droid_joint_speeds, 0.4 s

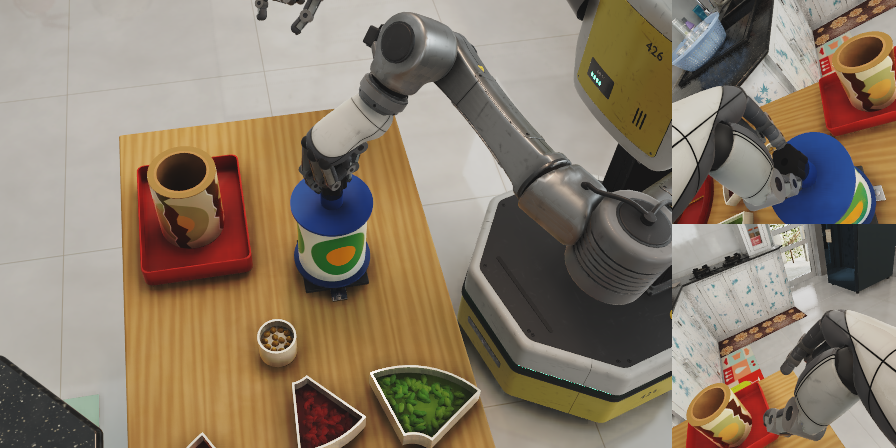R joints 68 72 -27 121 -126 96 -56, 623 -249 978, 63 43 -64, 56 -83 0, 27, tips 14 21 134, 16 81 136, 7 47 80, -11 43 71. L joints 94 42 -66 108 66 -96 88, 663 22 909, 0 0 -100, -100 -8 0, 13, tips 15 -31 134, 18 -72 135, 7 -49 68, -11 -46 60. Torso joints 446. Base. Camera 982 701 1805, -26 -54 -80, -90 43 0

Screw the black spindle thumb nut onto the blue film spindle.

[0.00, 0.00, 0.00, 0.00, 0.00, 0.00, 0.00, 0.74, 0.000, 0.000, 0.000, 0.000, 0.000, 0.000, 0.000, 0.000, 0.000, 0.000, 0.000, 0.000, -0.16, 0.16, 0.16, 0.04, 0.11, 0.54, -0.97, 1.00, 0.000, 0.000, 0.000, 0.000, 0.000, 0.000, 0.000, 0.000, 0.000, 0.000, 0.000, 0.000, 0.000, 0.000, 0.000, 0.000]
